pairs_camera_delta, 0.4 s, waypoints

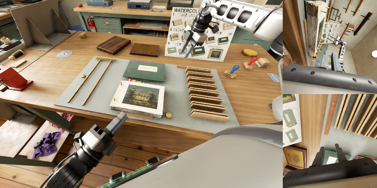R 242 -232 566, -15 55 83, 28 82 -49, 34. L -64 80 352, 59 -66 48, -7 -62 -78, 10. Base. Head -20 52. Camera 434, 0 -62 -79

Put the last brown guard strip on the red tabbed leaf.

R: position x=+18 y=+12 z=+51 rotation rx=-5.8 ry=+21.0 rz=+16.1 | L: rotation rx=+0.2 ry=+0.1 rz=+0.0
